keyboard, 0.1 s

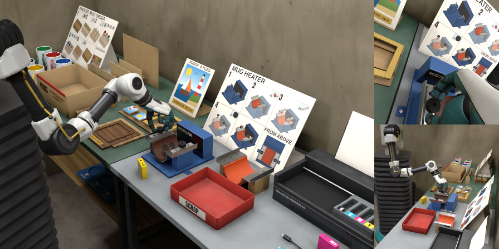R -101 841 1517, -1 100 1, 94 0 34, 29, tips 15 25 124, 24 69 125, 6 69 125, -10 41 60, -22 40 55. Base. Camera 952, 0 48 88, 100 0 0

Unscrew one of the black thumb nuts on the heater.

> e12 index 0 1 1 ring 0 0 2 little 0 0 2
